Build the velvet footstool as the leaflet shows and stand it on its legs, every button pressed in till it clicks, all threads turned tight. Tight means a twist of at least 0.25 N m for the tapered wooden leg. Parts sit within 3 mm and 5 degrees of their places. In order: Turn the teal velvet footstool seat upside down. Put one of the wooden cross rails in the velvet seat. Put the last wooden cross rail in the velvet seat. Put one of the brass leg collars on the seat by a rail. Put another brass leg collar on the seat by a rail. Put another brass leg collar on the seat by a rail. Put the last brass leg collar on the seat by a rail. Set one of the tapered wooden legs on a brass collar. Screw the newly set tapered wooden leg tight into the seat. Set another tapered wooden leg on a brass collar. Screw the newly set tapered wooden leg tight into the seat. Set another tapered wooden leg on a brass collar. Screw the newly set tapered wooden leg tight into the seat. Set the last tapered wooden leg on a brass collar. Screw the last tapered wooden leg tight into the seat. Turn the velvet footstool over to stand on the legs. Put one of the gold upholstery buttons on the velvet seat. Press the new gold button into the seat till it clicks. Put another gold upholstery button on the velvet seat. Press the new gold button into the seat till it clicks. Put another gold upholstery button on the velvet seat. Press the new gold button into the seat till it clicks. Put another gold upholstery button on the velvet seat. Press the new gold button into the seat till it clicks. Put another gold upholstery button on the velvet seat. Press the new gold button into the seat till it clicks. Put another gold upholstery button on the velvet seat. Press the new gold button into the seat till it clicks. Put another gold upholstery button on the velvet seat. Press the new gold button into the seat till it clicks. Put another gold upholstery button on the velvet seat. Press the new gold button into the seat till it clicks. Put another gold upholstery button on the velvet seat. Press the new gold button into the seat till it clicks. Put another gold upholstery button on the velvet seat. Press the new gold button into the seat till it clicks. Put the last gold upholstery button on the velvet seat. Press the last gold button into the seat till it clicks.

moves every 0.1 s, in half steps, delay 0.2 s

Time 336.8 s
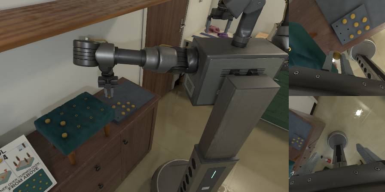C540 R614601526500600500599500515110e674516495 L460684466500600500599500514022e454586412

L430488422
L420498423
L412500428e516488471
L406500437
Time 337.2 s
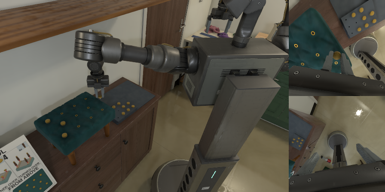C540 R614601526500600500599500515110e674516495 L449676451500600500599500514022e461575400

L403500444
L399502450
L396502455
L399504463
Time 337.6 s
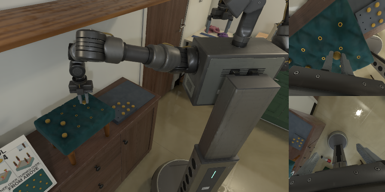C540 R614601526500600500599500515110e674516495 L430676438501600501599499514022e463573397

L406508470
L430514478
L458516488
L483512494
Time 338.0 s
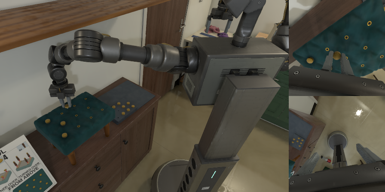C540 R614601526500600500599500515110e674516495 L409677430501600501599499514022e459577404

hold
hold
hold
hold
